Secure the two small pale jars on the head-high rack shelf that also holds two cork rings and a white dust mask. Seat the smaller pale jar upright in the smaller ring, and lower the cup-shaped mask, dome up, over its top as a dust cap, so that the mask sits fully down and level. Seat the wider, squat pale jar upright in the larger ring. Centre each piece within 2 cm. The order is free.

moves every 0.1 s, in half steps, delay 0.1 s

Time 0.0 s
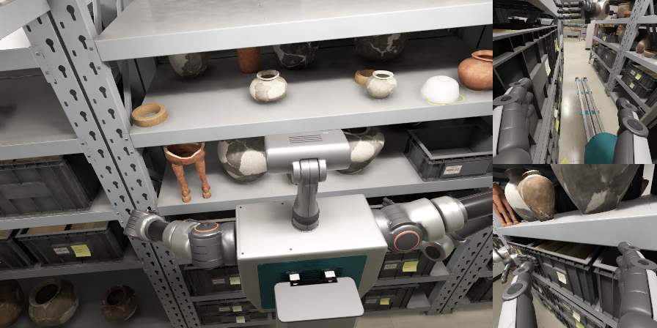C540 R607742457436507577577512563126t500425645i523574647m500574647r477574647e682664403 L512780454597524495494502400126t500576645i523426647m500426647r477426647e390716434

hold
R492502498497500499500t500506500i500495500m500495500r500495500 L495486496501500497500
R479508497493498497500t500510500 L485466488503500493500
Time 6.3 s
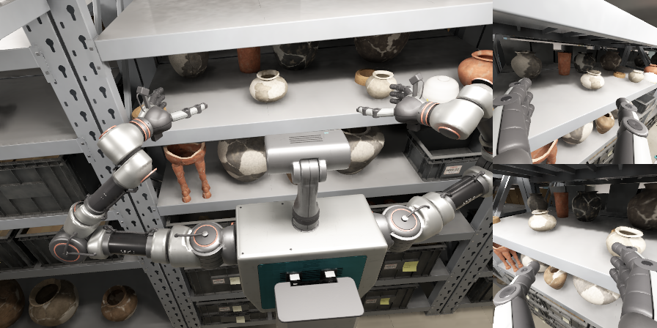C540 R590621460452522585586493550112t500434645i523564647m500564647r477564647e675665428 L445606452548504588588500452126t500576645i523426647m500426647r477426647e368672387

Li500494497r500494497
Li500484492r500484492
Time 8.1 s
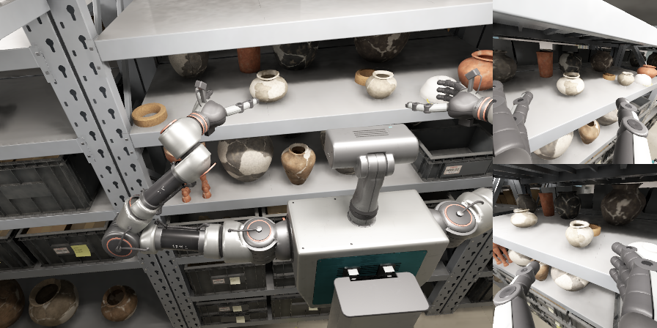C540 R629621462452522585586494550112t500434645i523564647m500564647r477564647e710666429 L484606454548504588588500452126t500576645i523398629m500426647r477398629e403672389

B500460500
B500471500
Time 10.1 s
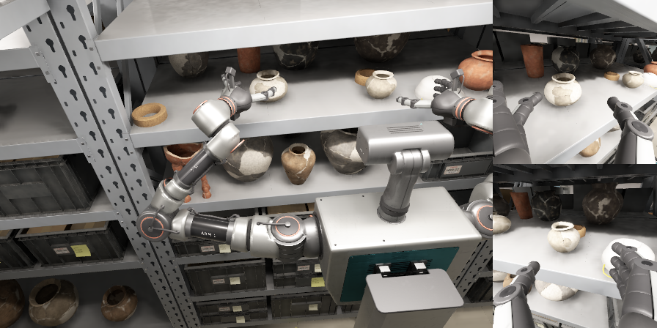C540 R619624474477520595597493524112t500434645i523564647m500564647r477564647e707637448 L497611480547512587588500453102t500561646i523398629m500441647r477398629e424673406

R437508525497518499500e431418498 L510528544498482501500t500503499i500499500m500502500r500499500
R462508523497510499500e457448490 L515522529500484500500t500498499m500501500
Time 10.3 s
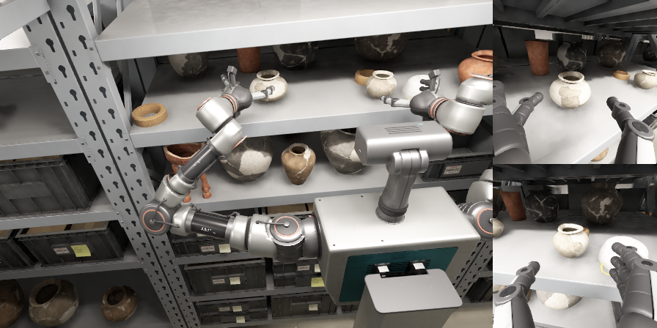C540 R612625477485521597598493517112t500434645i523564647m500564647r477564647e698627448 L498614485541513590591500458098t500562646i523399630m500445647r477399630e425673409

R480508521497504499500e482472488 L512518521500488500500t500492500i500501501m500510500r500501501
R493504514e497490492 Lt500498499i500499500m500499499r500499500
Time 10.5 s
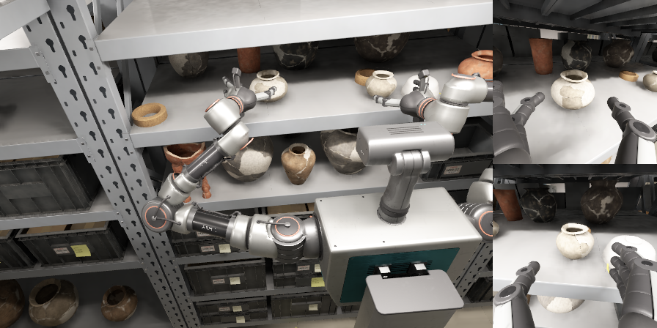C540 R610626479486522597599493515112t500434645i523564647m500564647r477564647e697625448 L499616487538513592592500462098t500561645i523398629m500444647r477398629e426674410

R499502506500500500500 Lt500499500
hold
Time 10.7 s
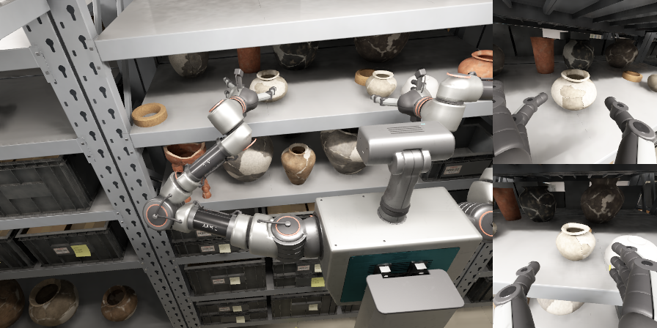C540 R609626480487522597599493515112t500434645i523564647m500564647r477564647e696623447 L499617488536513592593500463094t500558645i523397629m500446647r477397629e426674411

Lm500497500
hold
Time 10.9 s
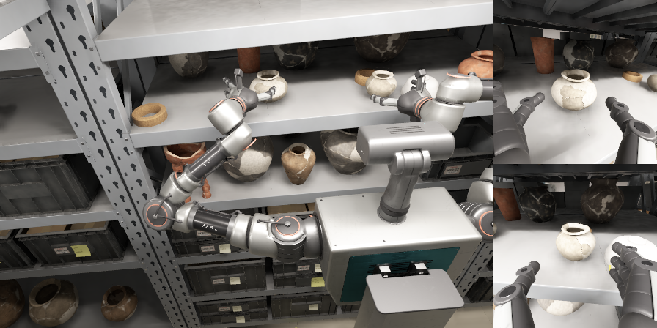C540 R609626480487522597599493515112t500434645i523564647m500564647r477564647e696623447 L499617488536513592593500463097t500559645i523397629m500444646r477397629e426674411

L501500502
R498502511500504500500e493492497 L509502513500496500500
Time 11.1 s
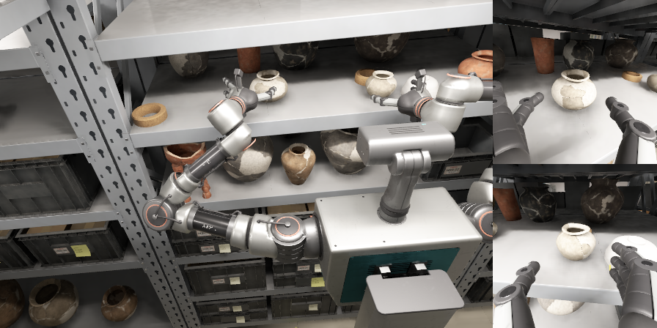C540 R609626480487522597599493515112t500434645i523564647m500564647r477564647e696624447 L499617487536513592593500463098t500559645i523397629m500443646r477397629e426674412

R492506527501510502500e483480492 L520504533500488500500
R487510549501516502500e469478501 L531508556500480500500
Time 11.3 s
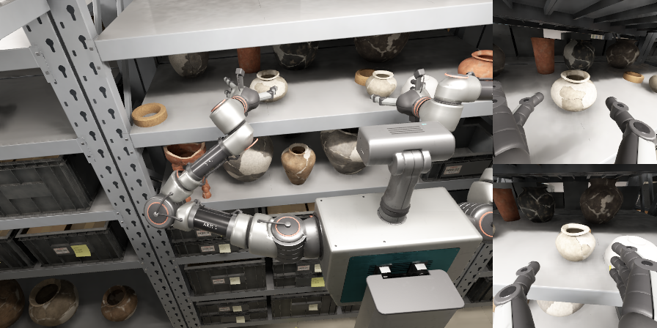C540 R608627482490521597599493511112t500434645i523564647m500564647r477564647e694621446 L501617491533513594594500467098t500559645i523397629m500443646r477397629e428673417

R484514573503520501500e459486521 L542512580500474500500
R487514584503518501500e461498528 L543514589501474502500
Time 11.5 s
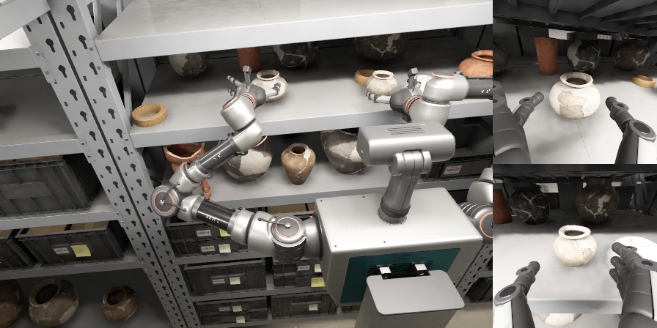C540 R607627487496521598600493506112t500434645i523564647m500564647r477564647e692620447 L504618496526513596596500474098t500559645i523397629m500443647r477397629e430673423

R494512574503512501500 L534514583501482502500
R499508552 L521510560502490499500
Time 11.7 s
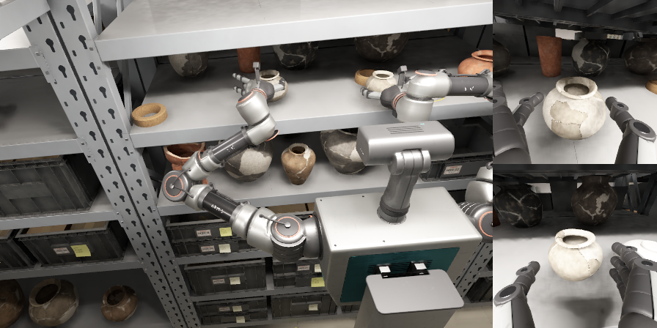C540 R606630499503520598600494498112t500434645i523564647m500564647r477564647e687620451 L509620509516513598599501483098t500559645i523397629m500443647r477397629e439671439

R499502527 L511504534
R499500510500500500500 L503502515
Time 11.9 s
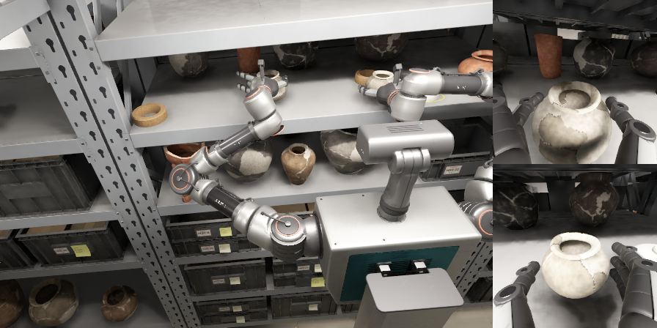C540 R606630503503520598600494498112t500434645i523564647m500564647r477564647e687622452 L511620514515513598599500485098t500559645i523397629m500443647r477397629e441672442

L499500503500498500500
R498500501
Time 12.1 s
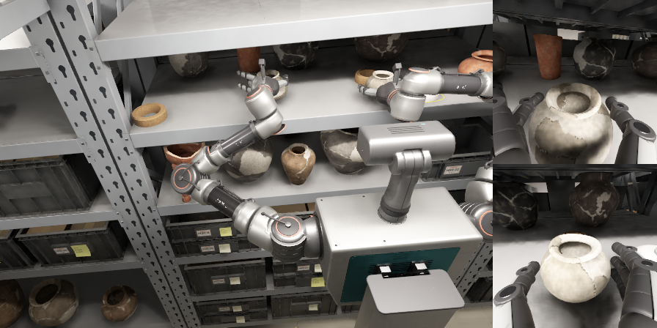C540 R606630503504520598600494498112t500434645i523564647m500564647r477564647e687622453 L511620514514513598599500486098t500559645i523397629m500443647r477397629e442672443

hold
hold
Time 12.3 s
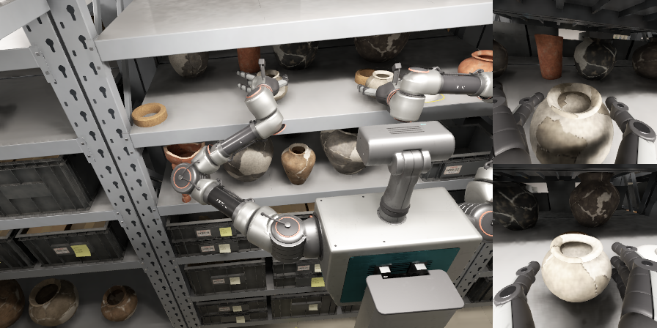C540 R606630503503520598600494498112t500434645i523564647m500564647r477564647e687622453 L511620514514513598599500486098t500559645i523397629m500443647r477397629e442672443

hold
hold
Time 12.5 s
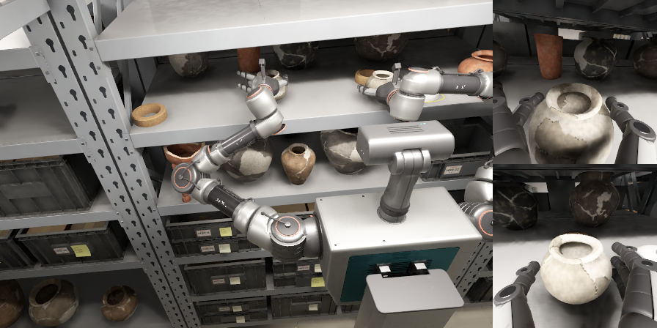C540 R606630503503520598600494498112t500434645i523564647m500564647r477564647e687622453 L511621514514513598599500486098t500559645i523397629m500443647r477397629e442672443

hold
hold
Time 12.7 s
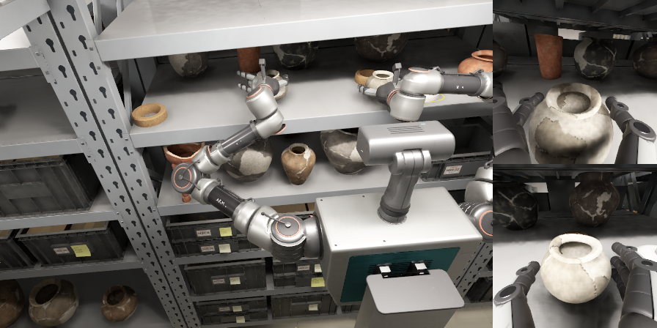C540 R606630503503520598600494498112t500434645i523564647m500564647r477564647e687622453 L511620514514513598599500486098t500559645i523397629m500443647r477397629e442672443

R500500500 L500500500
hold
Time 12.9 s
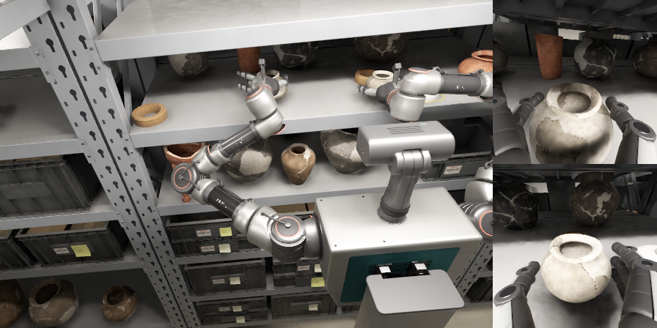C540 R606630503503520598600494498112t500434645i523564647m500564647r477564647e687622453 L511620514514513598599500486098t500559645i523397629m500443647r477397629e442672443

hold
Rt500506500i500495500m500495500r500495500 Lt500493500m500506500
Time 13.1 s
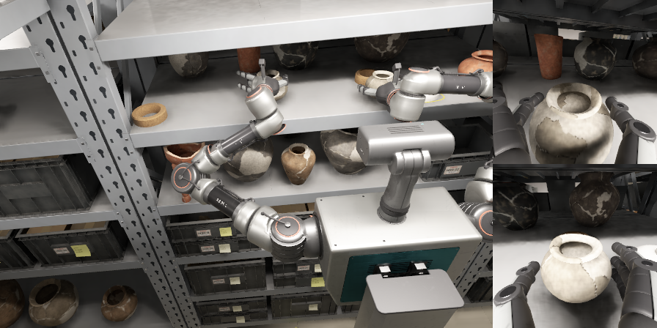C540 R606630503503520598600494498112t500434645i523564647m500564647r477564647e687622453 L511620514514513598599500486098t500559645i523397629m500443647r477397629e442672443

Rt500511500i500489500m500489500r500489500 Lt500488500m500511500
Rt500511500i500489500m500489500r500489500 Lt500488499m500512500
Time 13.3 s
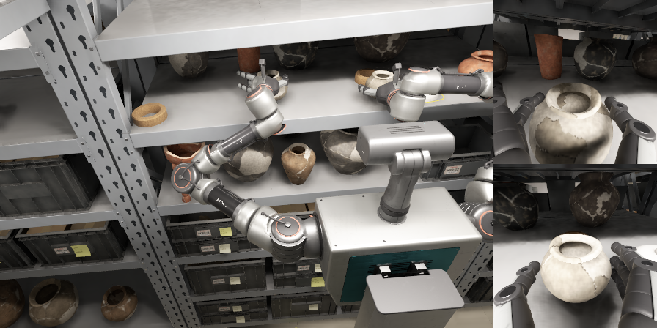C540 R606630503503520598600494498107t500437645i523561647m500561647r477561647e687622453 L511620514514513598599500486092t500555645i523397629m500446647r477397629e442672443

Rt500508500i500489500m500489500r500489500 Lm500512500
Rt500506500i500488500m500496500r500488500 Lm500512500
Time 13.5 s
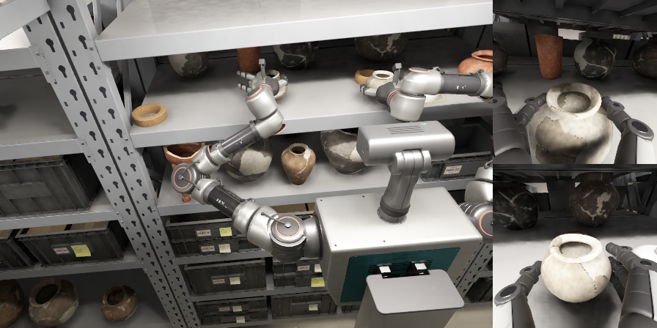C540 R606630503503520598600494498092t500445645i523552647m500554647r477552647e687622453 L511620514514513598599500486074t500547645i523397629m500456646r477397629e442672443

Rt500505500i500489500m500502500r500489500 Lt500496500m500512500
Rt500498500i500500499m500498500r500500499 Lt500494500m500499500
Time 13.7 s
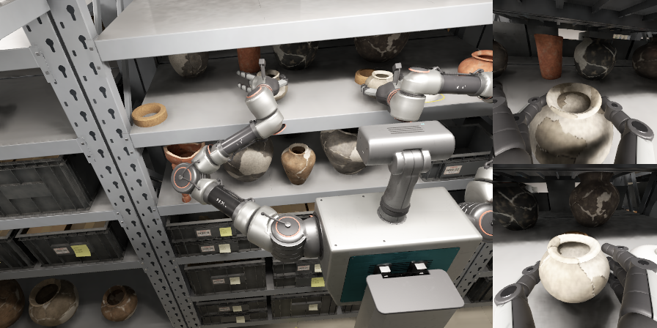C540 R606630503503520598600494498090t500446645i523545647m500553647r477545647e687622453 L511620514514513598599500486068t500546645i523397629m500460647r477397629e442672443

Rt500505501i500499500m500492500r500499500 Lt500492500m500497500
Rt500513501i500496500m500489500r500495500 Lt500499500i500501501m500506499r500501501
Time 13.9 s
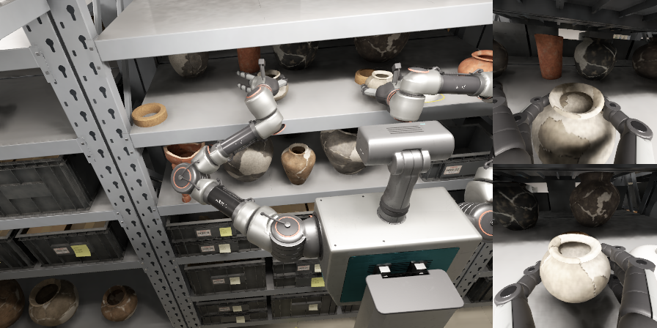C540 R606630503503520598600494498090t500445645i523546646m500553647r477546646e687622453 L511620514514513598599500486067t500544645i523397629m500459647r477397629e442672443

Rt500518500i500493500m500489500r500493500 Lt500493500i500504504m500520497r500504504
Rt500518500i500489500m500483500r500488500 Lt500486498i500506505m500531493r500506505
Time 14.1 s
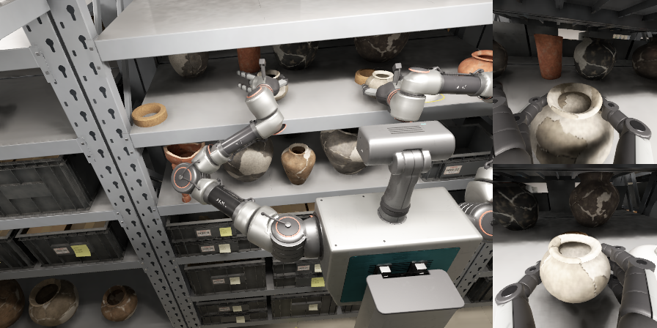C540 R606630503503520598600494498087t500448646i523543647m500553646r477545647e687622453 L511620514514513598599500486065t500543645i523397629m500460647r477397629e442672443

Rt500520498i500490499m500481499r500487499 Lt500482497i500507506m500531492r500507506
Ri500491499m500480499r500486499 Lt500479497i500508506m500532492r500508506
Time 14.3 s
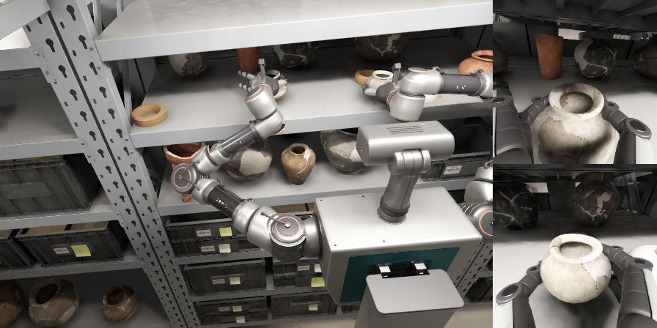C540 R606630503503520598600493498086t500449645i523541647m500553646r477545647e687622453 L510620514514513598599500486062t500543645i523403634m500463646r477403634e442672443

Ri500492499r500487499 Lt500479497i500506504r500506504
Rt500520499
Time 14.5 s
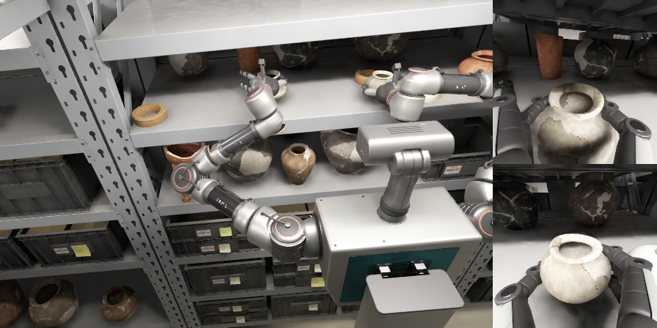C540 R606630503503520598600494498086t500449645i523540646m500552646r477544647e687622453 L511620514514513598599500486061t500542645i523408638m500463647r477408638e442672443

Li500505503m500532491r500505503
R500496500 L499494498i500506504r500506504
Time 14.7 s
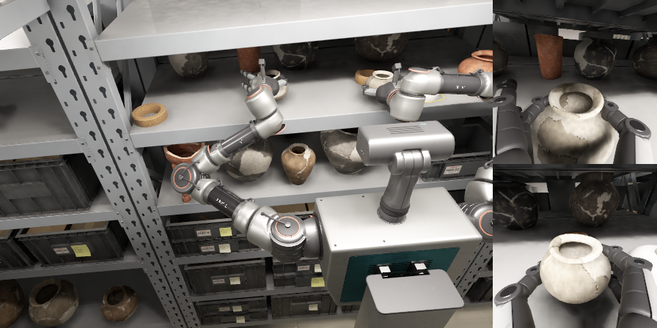C540 R606630503503520598600494498086t500449645i523540646m500552646r477544647e687622453 L511620514514513598599500486061t500542645i523410639m500463647r477410639e442672443

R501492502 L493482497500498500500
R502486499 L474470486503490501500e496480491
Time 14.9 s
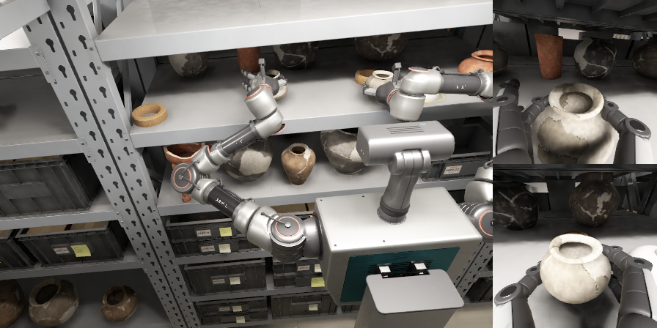C540 R606629503503520598600494498085t500449645i523540646m500552646r477544647e687622453 L510620514514513598599500486061t500542645i523413641m500463647r477413641e442672443

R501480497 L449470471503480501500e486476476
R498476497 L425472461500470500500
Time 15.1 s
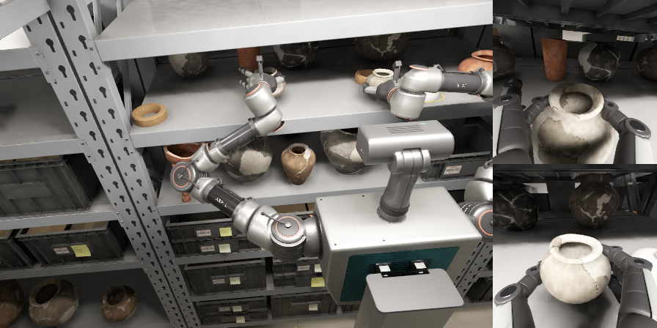C540 R606627504503520598600494498085t500449645i523540646m500552646r477544647e687621452 L505616512506512599600501494061t500542645i523415643m500463647r477415643e441668441

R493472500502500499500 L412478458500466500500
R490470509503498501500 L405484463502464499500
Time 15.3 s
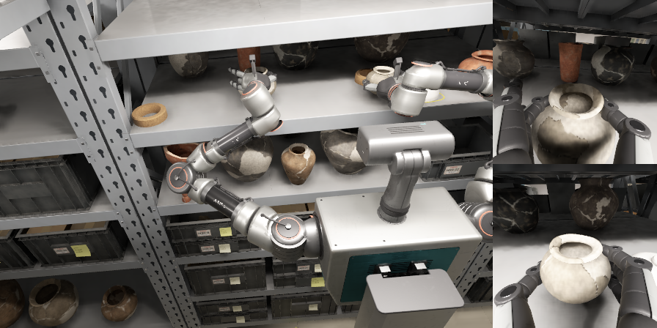C540 R606625504503520598600494498085t500449645i523540646m500552646r477544647e687621452 L497614508496512599600500504061t500542645i523416643m500463647r477416643e440667439

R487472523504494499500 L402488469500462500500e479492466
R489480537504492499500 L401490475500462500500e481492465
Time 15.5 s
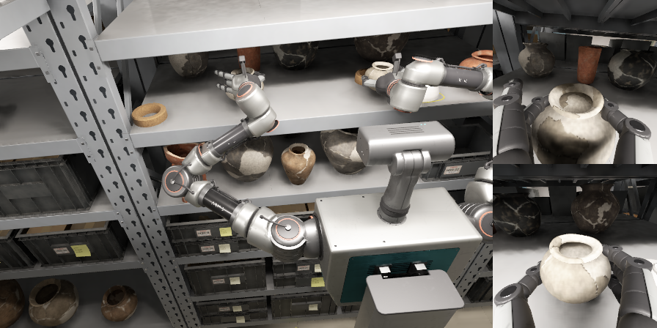C540 R604622505502519598600494499085t500449645i523540646m500552646r477544647e686621452 L486613504483512598598500517061t500542645i523416643m500463647r477416643e437666436

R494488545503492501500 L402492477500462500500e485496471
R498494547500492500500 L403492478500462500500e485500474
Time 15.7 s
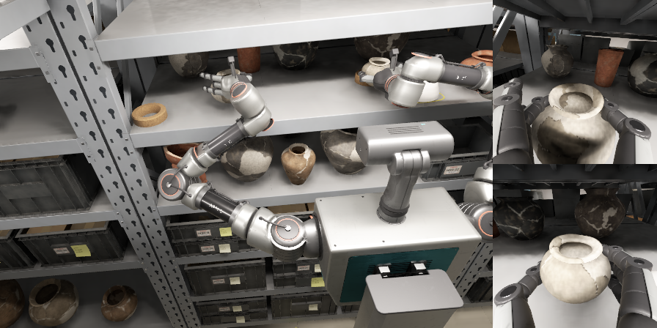C540 R603620511498517598600493503085t500449645i523540646m500552646r477544647e686622453 L471612501466512593594500535061t500542645i523416643m500463647r477416643e434666430

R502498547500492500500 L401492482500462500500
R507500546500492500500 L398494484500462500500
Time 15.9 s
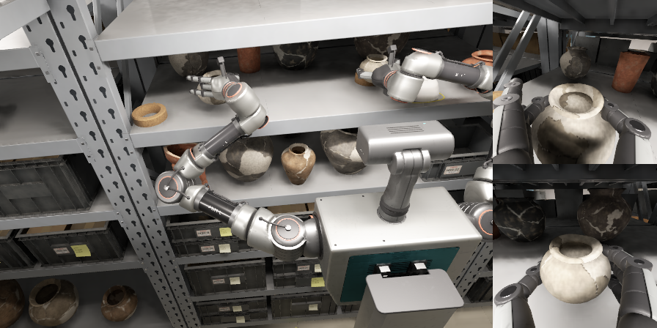C540 R603619516496518598600493505085t500449645i523540646m500552646r477544647e687623454 L463611499456512589589500545061t500542645i523416643m500463647r477416643e433666428

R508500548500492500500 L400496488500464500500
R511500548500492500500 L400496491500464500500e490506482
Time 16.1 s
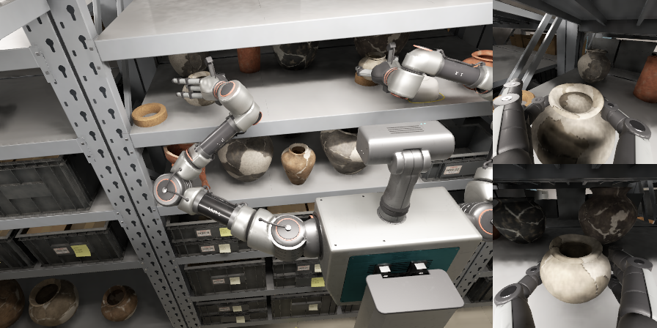C540 R603620521493518598599493508085t500449645i523540646m500552646r477544647e688626455 L451611497444512582582500557061t500542645i523416643m500463647r477416643e432666426

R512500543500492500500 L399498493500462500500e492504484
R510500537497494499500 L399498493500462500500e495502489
